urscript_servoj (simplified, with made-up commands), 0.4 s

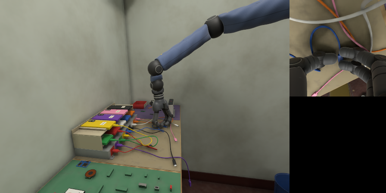R joints 90 30 -121 80 -64 9 -107, 815 -260 809, -12 -2 -99, -38 -92 6, 2, tips 0 -12 157, 15 12 159, -15 12 159. Torso joints 800. Base. Camera 495 499 1200, 49 -84 -23, -87 -49 -5
servoj([1.5681, 0.5297, -2.1170, 1.4027, -1.1218, 0.1643, -1.8633])
rq_move(252)
set_thumb([0.000, -0.012, 0.157])
set_index([0.015, 0.012, 0.159])
set_middle([-0.015, 0.012, 0.159])
set_torso([0.800])
set_base([0.000, 0.000, 0.0000])

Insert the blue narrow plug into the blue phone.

servoj([1.5661, 0.5379, -2.1173, 1.4073, -1.1160, 0.1613, -1.8669])
rq_move(246)
set_thumb([0.000, -0.014, 0.158])
set_index([0.015, 0.013, 0.160])
set_middle([-0.015, 0.013, 0.160])
set_base([0.000, 0.000, 0.0002])
